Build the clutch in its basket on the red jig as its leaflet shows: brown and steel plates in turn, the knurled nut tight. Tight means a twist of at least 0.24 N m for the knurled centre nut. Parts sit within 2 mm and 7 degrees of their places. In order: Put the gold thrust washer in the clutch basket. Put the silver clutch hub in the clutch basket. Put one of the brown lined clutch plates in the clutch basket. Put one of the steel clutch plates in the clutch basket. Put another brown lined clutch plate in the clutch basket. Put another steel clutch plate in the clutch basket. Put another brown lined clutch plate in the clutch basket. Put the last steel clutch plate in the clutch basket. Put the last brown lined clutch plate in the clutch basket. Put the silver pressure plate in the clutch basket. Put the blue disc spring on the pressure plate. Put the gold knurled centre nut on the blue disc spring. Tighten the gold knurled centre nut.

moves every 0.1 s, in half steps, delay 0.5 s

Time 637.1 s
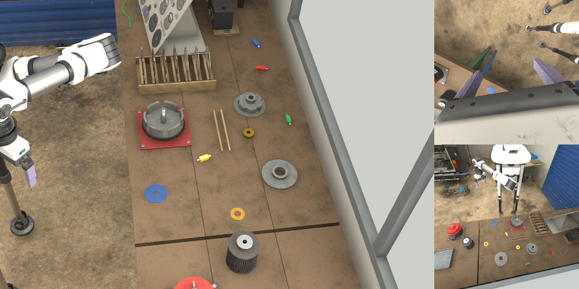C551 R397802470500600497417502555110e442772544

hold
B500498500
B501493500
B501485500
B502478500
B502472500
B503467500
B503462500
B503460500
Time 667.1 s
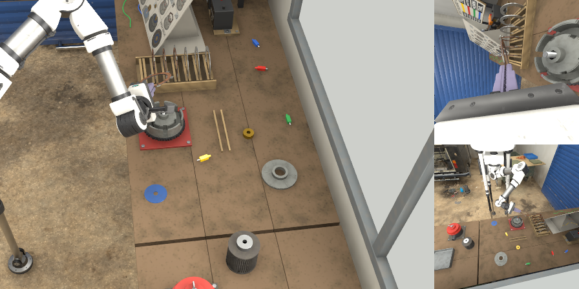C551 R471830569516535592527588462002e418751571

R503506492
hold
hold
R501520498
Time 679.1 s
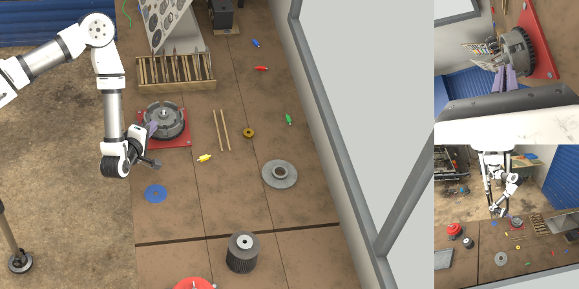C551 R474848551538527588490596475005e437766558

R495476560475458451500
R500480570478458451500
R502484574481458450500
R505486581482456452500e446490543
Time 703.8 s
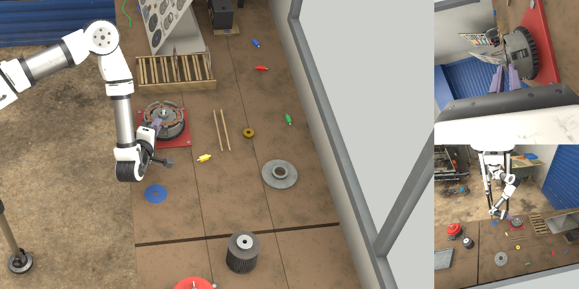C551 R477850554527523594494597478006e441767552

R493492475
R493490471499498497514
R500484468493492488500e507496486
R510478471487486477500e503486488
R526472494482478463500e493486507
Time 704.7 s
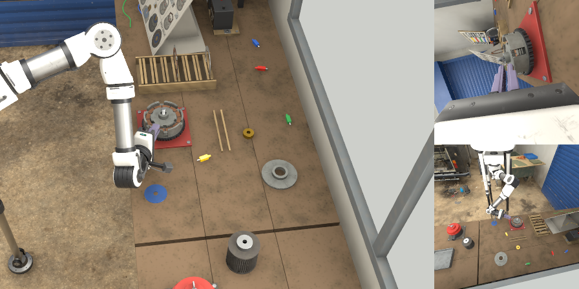C551 R477846546524525594504596473013e443766549

R557482587481462446500
R555484593483462447500
R556486599485462448500
R555488603486460447500
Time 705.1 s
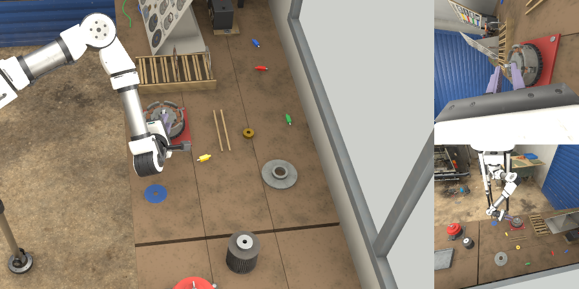C551 R486841554512534593544582464020e438764556

R556492606487460448500
R554494609491460450500
R552498608491460453500
R546502602495464458500
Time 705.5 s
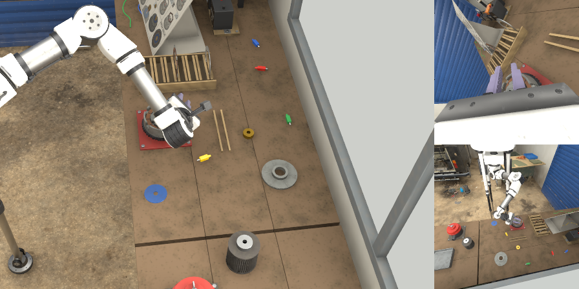C551 R496837571502543590576558471020e434765562

R540508590498470464500
R527516570498480474500
R516520547499488484500
R509514523
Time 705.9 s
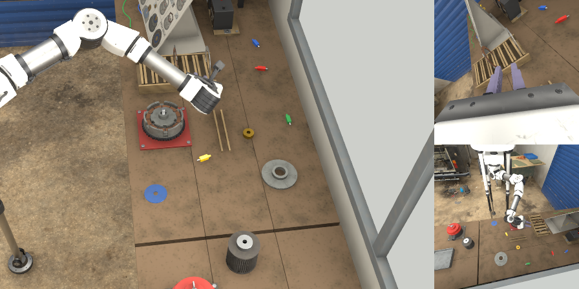C551 R508836594492552585597524495020e432771566

hold
R501502498
hold
R500504500500500500494
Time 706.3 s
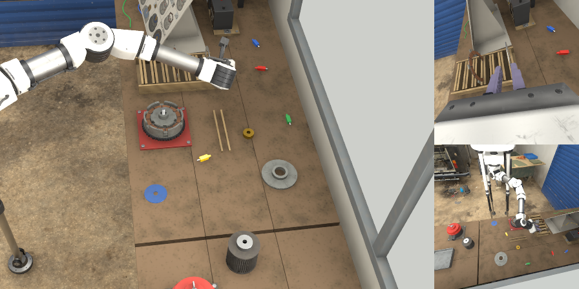C551 R515838611486557581599502516020e436780562

R500518507
R498534513498500499500
R496538519
R498532521
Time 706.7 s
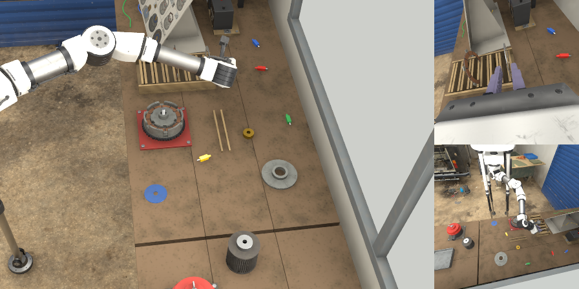C551 R515840613486557581599500517020e437782561

R498520513
hold
hold
R500500500500500500486
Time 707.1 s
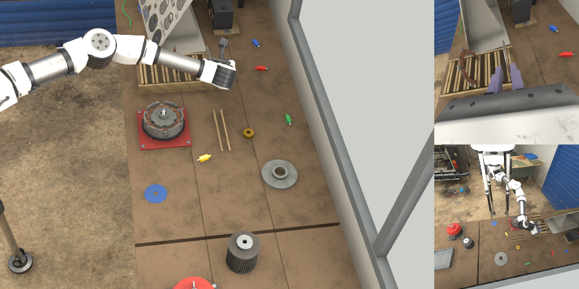C551 R515844615486558581599500517014e437785561

R500500500
hold
hold
hold
hold
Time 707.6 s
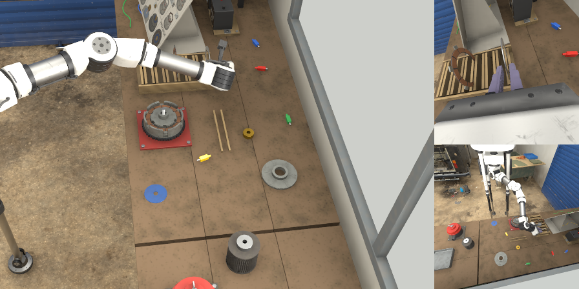C551 R515848617486558581599500517014e437788561

R500470500
R498440499499502502500
R494422491501506506500
R488426479503512514500
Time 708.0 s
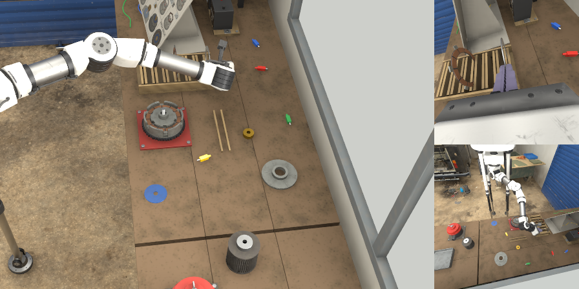C551 R515848617486558580599500517002e437788561

R478438458505526525500
R465450442507540539500
R455466431510546548500
R455480428513548552500
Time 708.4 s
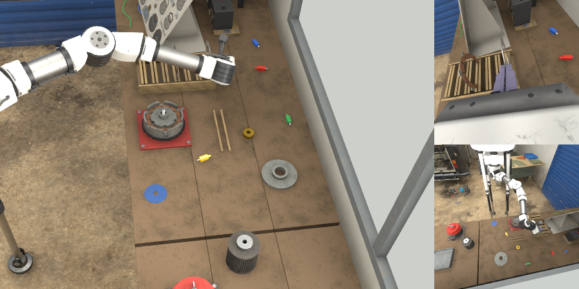C551 R514838616487558581599501515001e435781563

R455494428514548553500
R455502428517546553500
R453510427520544552500
R453518424522544554500e496478495
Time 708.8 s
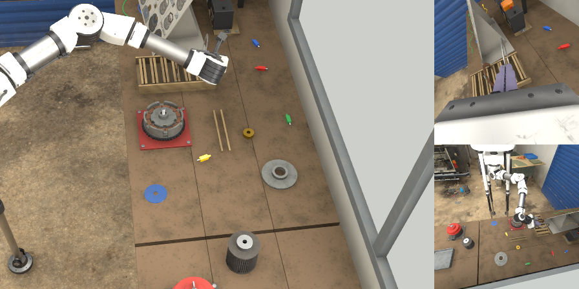C551 R508826605496551586596525490001e427766570

R452522421523544555500e502494497
R449526419524542553500
R448530413527540552500
R446532412531538550500
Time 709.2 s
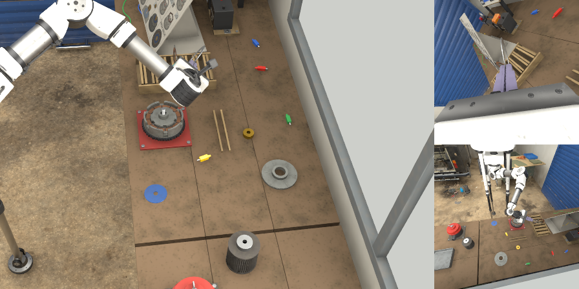C551 R499826592508542591576557468001e423758570

R448532413530534548500
R452532421529528542500
R463532438521520529500
R473528455514512519500
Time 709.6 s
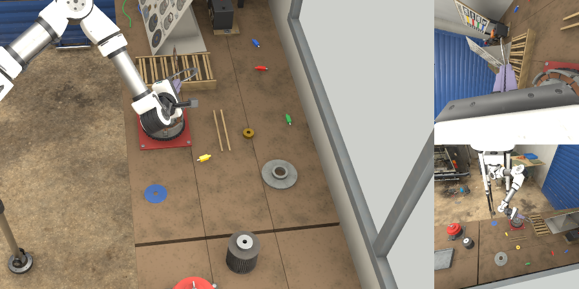C551 R489830575523531592536585462001e423754569

R485516475506506509500
hold
hold
hold
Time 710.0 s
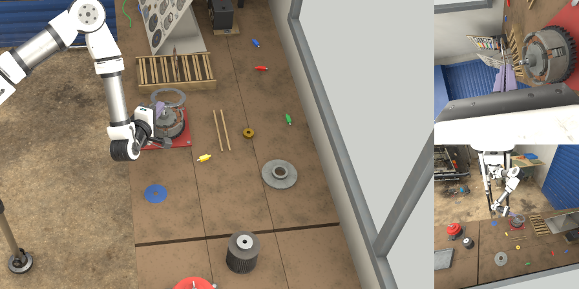C551 R478837558537521590499597478001e432755560

R501518503
R501534506
R501538503
R500530500
R500526500498500499500
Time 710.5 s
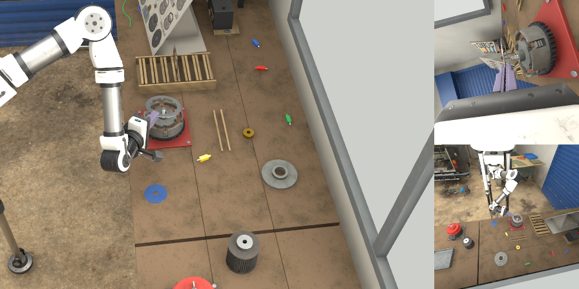C551 R475840554540520590492598482001e436759556

R499522502
R499516502
R500506500
hold
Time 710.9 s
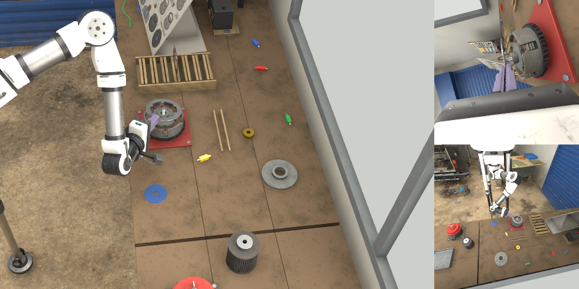C551 R475846554539520590492598481001e438764556

hold
hold
R500500500500500500510
R500500500500500500506
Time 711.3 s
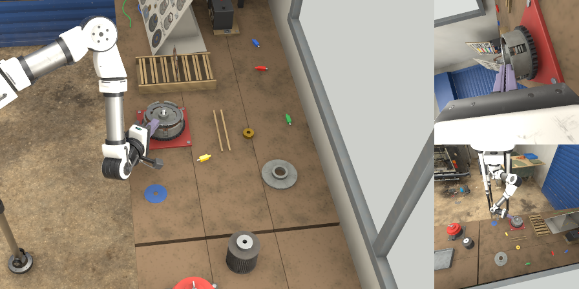C551 R475850554539521590493598481001e439767556

hold
hold
hold
R500500500
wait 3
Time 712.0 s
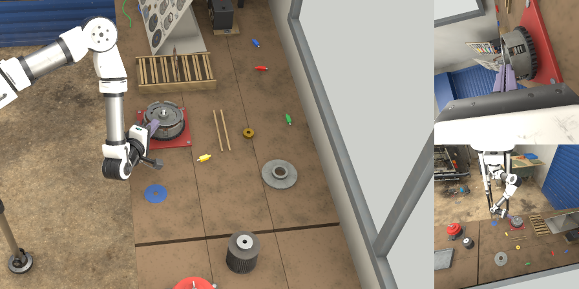C551 R475850554539521590493598481006e439767556

R496498492
R492496483
R490494476
R488490472497498498516e509494484
R485480468491490489500e511476474
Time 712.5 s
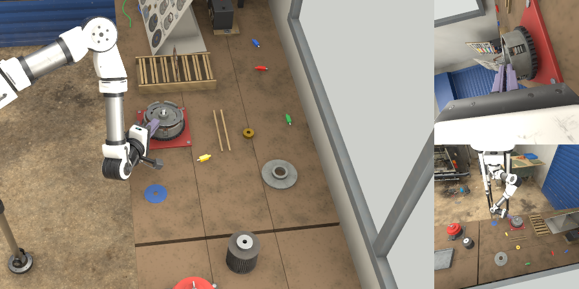C551 R475850554539521590493598481005e439767556

R486468471484482477500e506466477
R494462491476474464500e488468504
R506462519472468456500e469474535
R516468547470462452500e455482554
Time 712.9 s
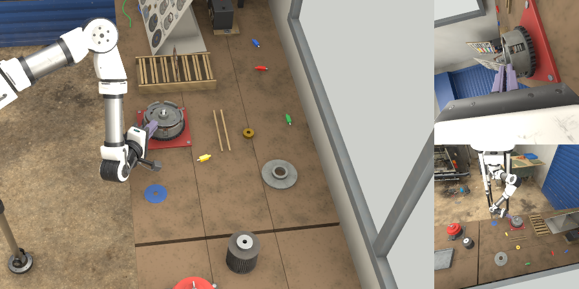C551 R474849552539521590493598481005e440767555

R522474564472462452500e450486558
R526480576476460450500e450498558
R528484582476460450500e451502554
R527488589479458449500
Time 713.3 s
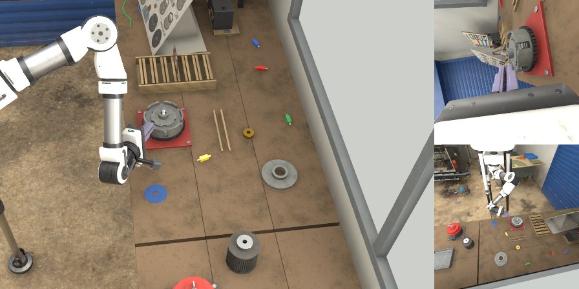C551 R472843546533525591511595470005e440761552

R527492591481458450500
R527496591483458450500
R528496594485456451500
R525500597487454452500
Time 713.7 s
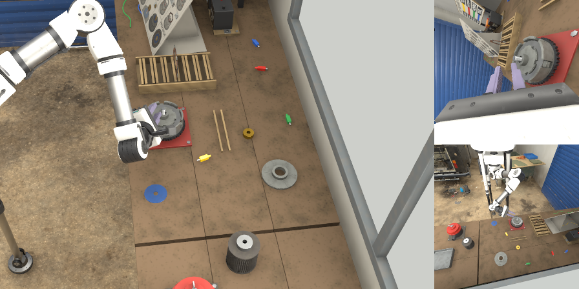C551 R476837559517535592552576461021e430759564

R524504599488454453500
R520510594493458457500
R518516583494464462500
R512520564496476473500
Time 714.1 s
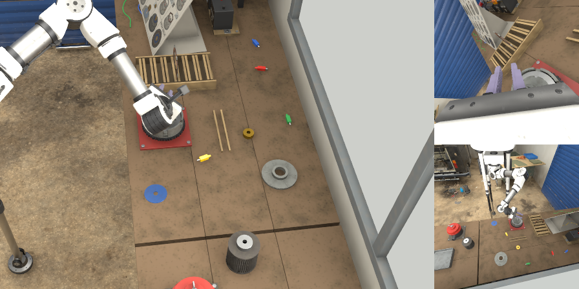C551 R482835580501546589588542477021e420762575

R506522545499486484500
R503516524500494493500
hold
R501500498
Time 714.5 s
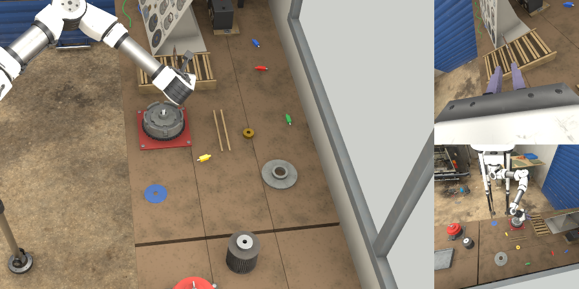C551 R487836598490554584599513503021e417768578

hold
hold
hold
R499514509500500500494
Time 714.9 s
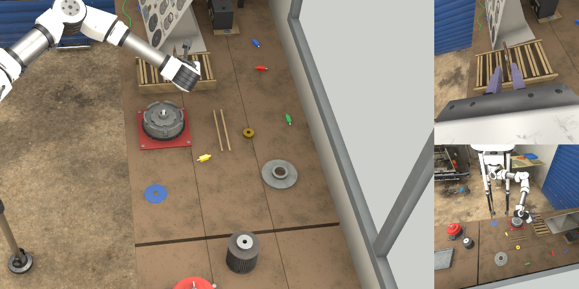C551 R489840609486557581599500517021e416773580

R498526518
R497532522
R498526521
R499514512
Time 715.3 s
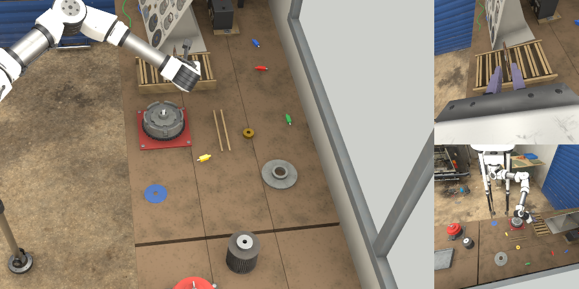C551 R489840608487557581599499517021e416773580

hold
hold
R500500500500500500486
hold
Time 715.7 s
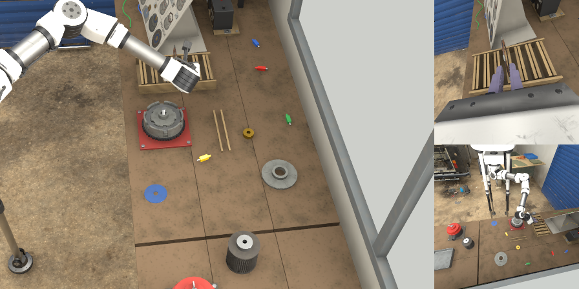C551 R488845612486557581599500517015e416775580

hold
hold
hold
hold
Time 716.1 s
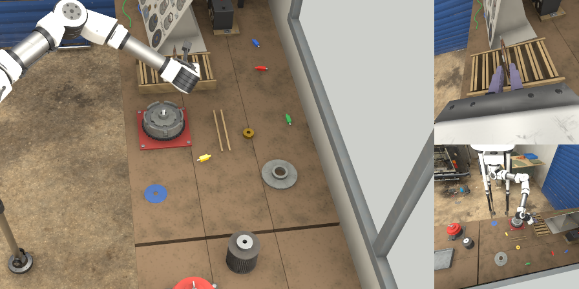C551 R488846613486557581599499517008e416776580

R500472500
R498444499499500502500
R497426493499504504500
R497428483501512513500
R495436465505524528500
R490448447509536540500
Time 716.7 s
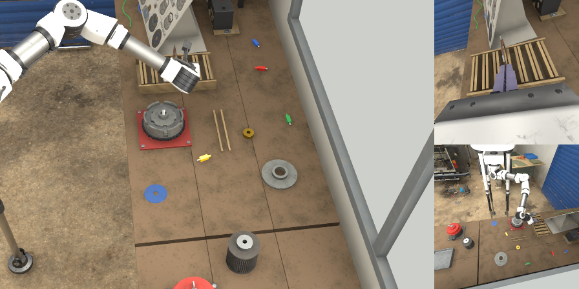C551 R488845613486557581599499517002e415775581

R490464437510542548500
R489478434511544551500
R488494436513542552500
R488506436514542553500
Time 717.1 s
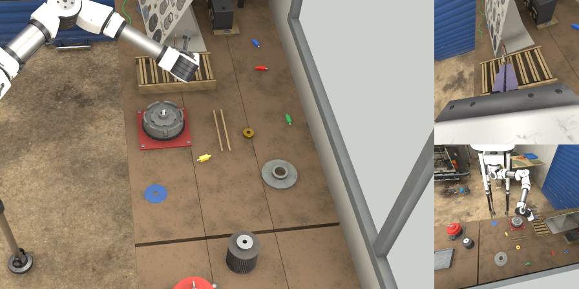C551 R487830609489555583599509507002e413765580

R488514433516540555500
R487518430519538554500
R486520428520538555500
R486522425522536556500
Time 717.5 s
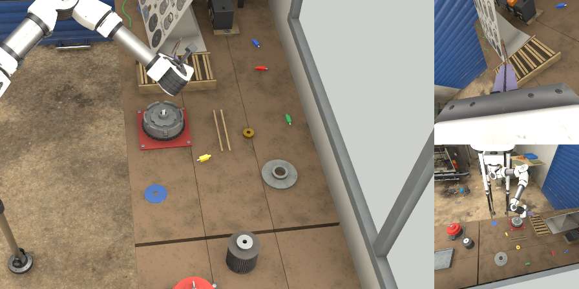C551 R485825597497546589590540482002e413757577

R485524419523534555500
R484528417524532553500
R486530415525528549500
R485532419524524543500
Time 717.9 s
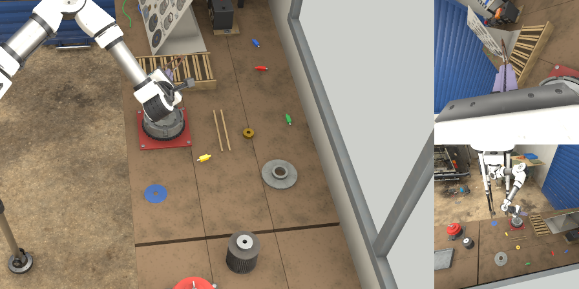C551 R482828583508535593559573467002e419753572

R489532434517516531500
R492530451509510518500
R496518473
hold
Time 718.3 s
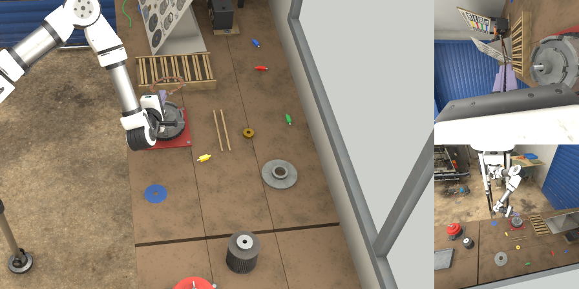C551 R479834564522523595513596474002e432754559

R500500500
hold
R500504500
R501518503
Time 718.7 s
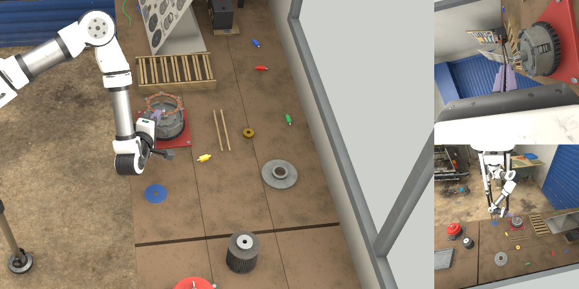C551 R477840553527519594495598482002e440760552

R499532504
R501534503
R500530500
R500526500
R499524502
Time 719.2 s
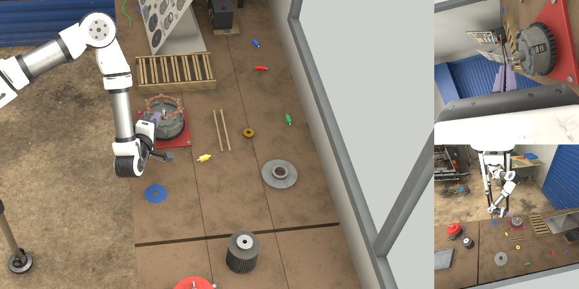C551 R477840553527519594495598481002e440760552

R500514500
R500506500497500501500
hold
R500500500500500500500
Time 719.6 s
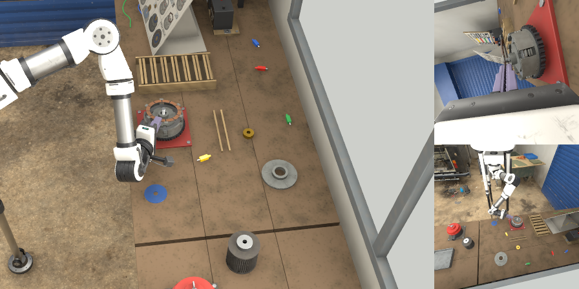C551 R477846553526519595496598481002e442765551

R500500500500500500510
R500500500500500500506
hold
hold
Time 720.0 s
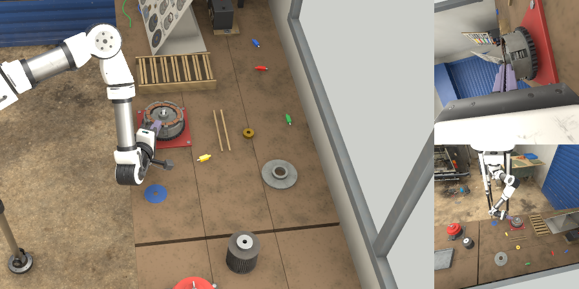C551 R477850553526520594495598480002e442768551

hold
hold
hold
hold
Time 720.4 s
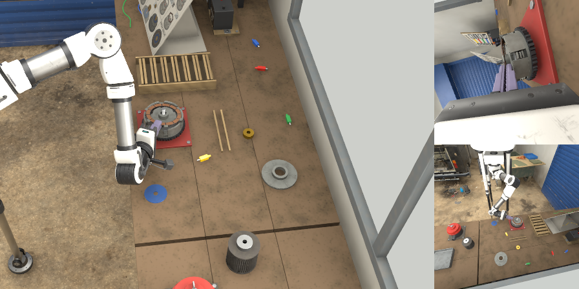C551 R477850553527520594495598480002e442768551

R498498492
R495496482
R494496474e510498482
R497494469499500497540e514492473
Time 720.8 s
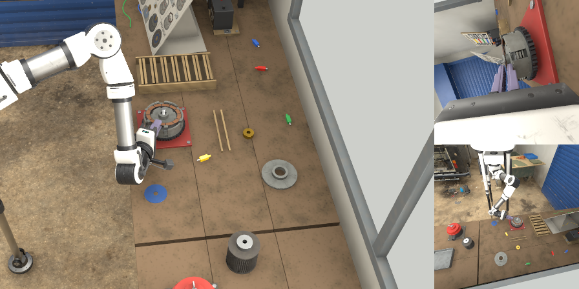C551 R477850553527520594495598481006e442768551

R511490456495504489540e515490467
R528490442488506482540
R552490434480510472540
R578488432473514462540
R598488441464518456540
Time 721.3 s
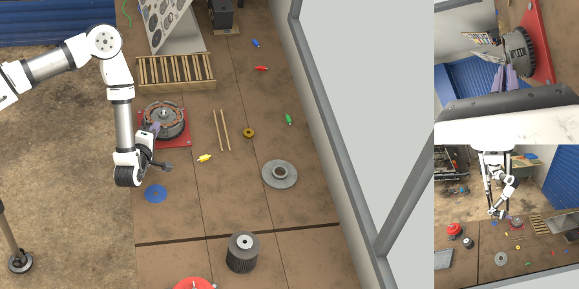C551 R476849550527520594495598480006e443768550

R610490449458518455540
R616492461455516457540
R621494469452514460540
R622498477450514463540
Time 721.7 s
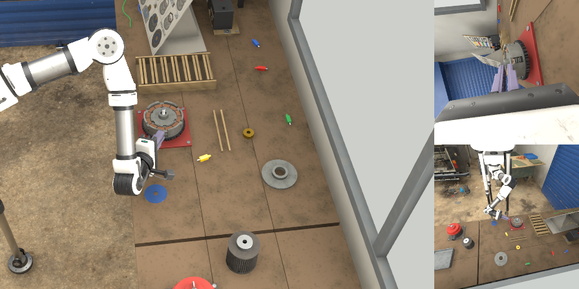C551 R484847537535525590510595470006e446766543

R622502482449512468535
R623506487449510472500
R624510488451508476500
R622516492453506480500e506546502
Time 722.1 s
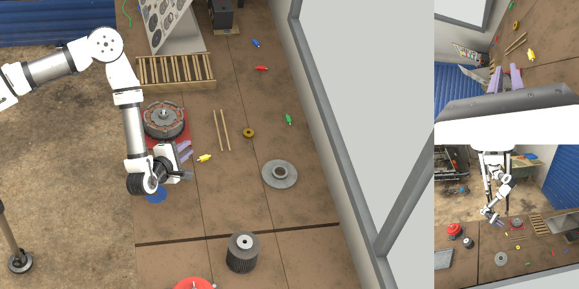C551 R504845528552535578530578445025e446766544

R619520492455506484500e511550491
R612524492459504489500e514550480
R601530494467502492500
R578530495477502494500
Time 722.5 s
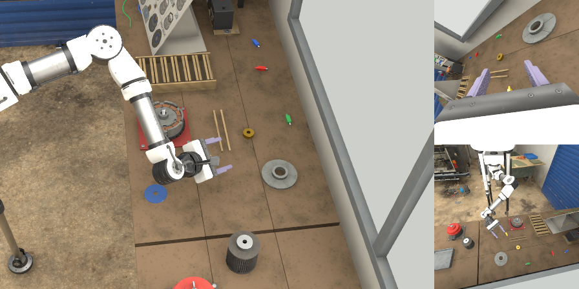C551 R529845524566545560541545420074e444770549

R553526497485502497500
R526516501
hold
R500502500
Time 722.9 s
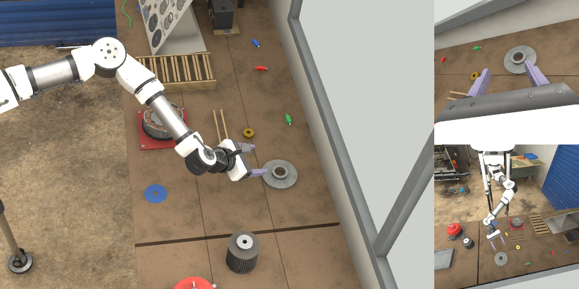C551 R554849522573554542543512411074e446781547

hold
R502504501500500500488
R505518506498500499500
R511532512
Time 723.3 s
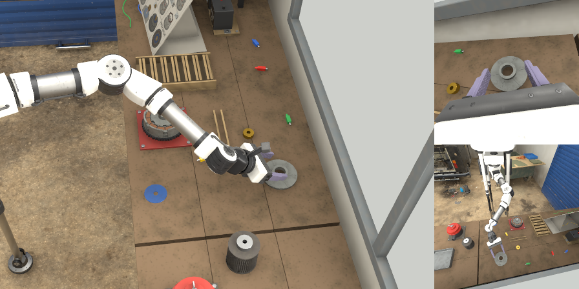C551 R567854521574557535543500410074e449788540

R514536515497500501500
R514534512
R512526508
R509520504
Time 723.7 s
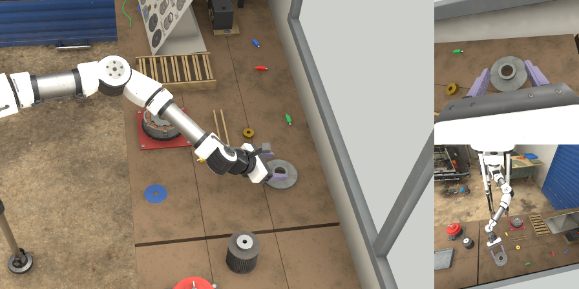C551 R567855522575557535543500409074e449790540

R507510505
hold
hold
R500500500500500500473
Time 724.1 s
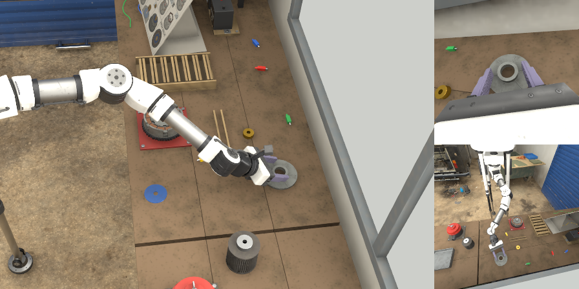C551 R570862524574557534543499410062e450794538

hold
hold
hold
hold
hold
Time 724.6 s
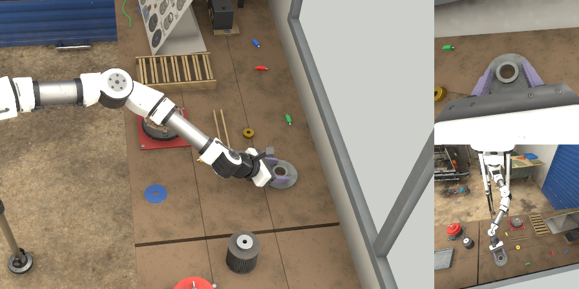C551 R571864525575557534543499410062e450796536

hold
hold
R494474501500498500500
R483446503500494500500
R455424513500488500500e484434548
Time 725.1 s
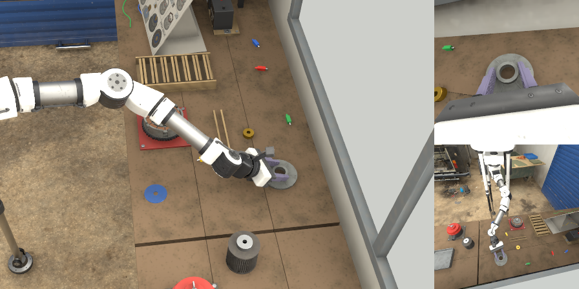C551 R571864525575557534543499410048e450796536

R424424518500482500500
R403432525500474500500
R391442527500470500500
R386452529500468500500
R382458531500466500500e469458542
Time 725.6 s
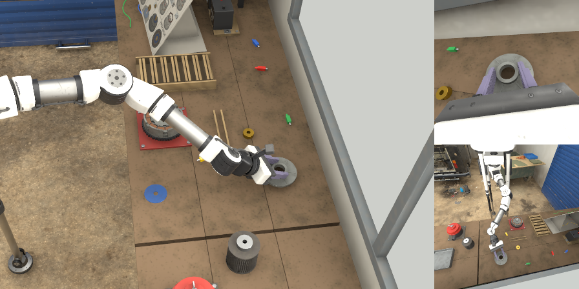C551 R568857525574557536545499411047e449789541

R379468531500466500500e470462537
R378474533500466500500e468468536
R377480535500466500500
R377484537502466501500
